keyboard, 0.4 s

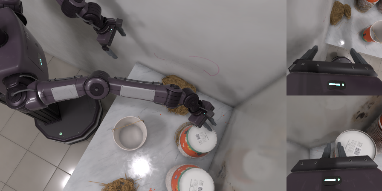R 306 1033 184, 60 68 -43, -62 5 -78, 22. L -111 939 539, 40 91 -12, -29 0 -96, 110. Camera 1262, 0 95 30, 100 0 0

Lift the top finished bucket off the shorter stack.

R> a1 f1 x21
